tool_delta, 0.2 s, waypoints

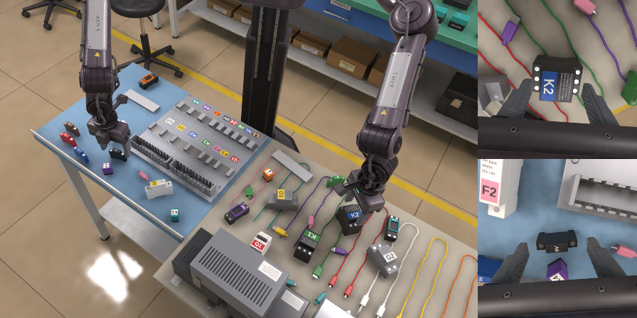R -345 962 755, 0 100 0, 95 0 -32, 74. L 361 927 537, 0 100 0, -25 0 97, 63. Base. Camera 1813, 3 80 60, 100 -4 0

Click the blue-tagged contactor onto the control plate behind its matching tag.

R499500519500500500500 L500499516500500500500
